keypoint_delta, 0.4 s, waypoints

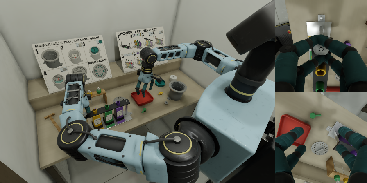R 74 565 647, 0 100 0, -53 0 -85, 57, tips 19 -37 131, 19 37 131, -19 37 131, -19 -37 131. L -246 634 514, 0 100 0, -50 0 87, 0, tips 21 -1 128, 19 -9 131, -19 1 128, -19 10 133. Base. Camera 778, 4 66 75, 100 -6 0

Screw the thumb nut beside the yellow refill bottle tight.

R499500500503500503498500496i500500500m500500500 L499499499491501509509501491t498520503i500490499m500480502r500508498 B500500500
